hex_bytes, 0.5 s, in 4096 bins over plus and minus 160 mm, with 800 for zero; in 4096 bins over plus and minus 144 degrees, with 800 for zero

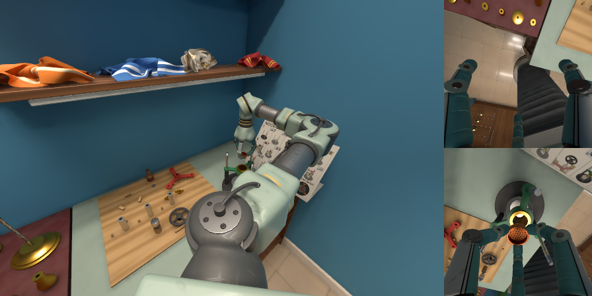R 102 418 612, 0 100 0, 56 0 -83, 33, tips 0 -25 146, 21 12 145, -21 12 146. L -423 307 -19, 0 100 0, 10 0 99, 142, tips 0 82 147, 71 -41 147, -71 -41 147. Base. Head -84 32. Camera 632, 0 53 85, 100 0 0

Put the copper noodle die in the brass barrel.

7F68399E3800800800DEE8007EF80981380780E7F680B80D803804802800800800000800800800800800800800800800800800800800800
